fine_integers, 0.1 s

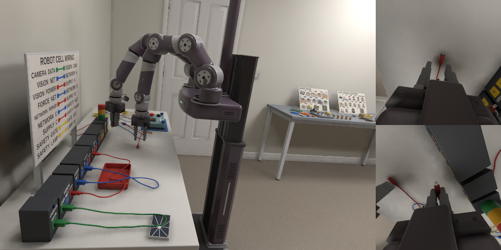R 487 -94 897, 1 0 -100, 92 -40 1, 11. L 342 -10 855, 0 1 -100, 100 -1 -1, 36. Base. Camera 305 1198 1322, -16 -94 -29, -98 14 12
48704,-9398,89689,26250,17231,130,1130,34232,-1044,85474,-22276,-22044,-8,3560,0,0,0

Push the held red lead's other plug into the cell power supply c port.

48708,-9415,89692,26245,17229,119,43,34398,-1021,85000,-22276,-22043,-10,3560,-6,-9,2
